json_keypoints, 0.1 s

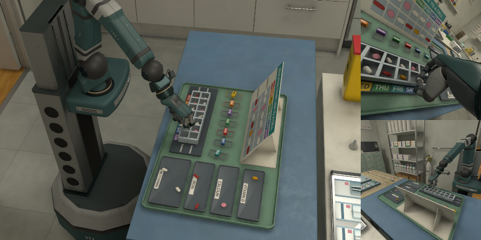R 470 -202 43, 2 -1 -100, 88 -47 2, 1, tips 18 34 106, 19 56 108, 7 44 65. Base. Camera 780 -1377 1275, -19 69 -70, 97 23 -3
{"arm": {"points": [467.0, -200.5, 163.2, 460.4, -197.2, 43.0, 478.7, -207.0, 43.5], "thumb": [17.6, 34.2, 106.4], "index": [18.9, 55.9, 107.7], "middle": [6.8, 44.0, 64.9]}, "base": [0.0, 0.0, 0.000]}

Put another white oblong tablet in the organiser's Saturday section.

{"arm": {"points": [481.9, -196.5, 156.2, 473.0, -191.6, 36.2, 490.8, -200.7, 36.2], "thumb": [17.6, 37.1, 105.4], "index": [18.9, 52.9, 106.7], "middle": [6.8, 44.0, 64.8]}, "base": [0.1, 0.0, -0.001]}
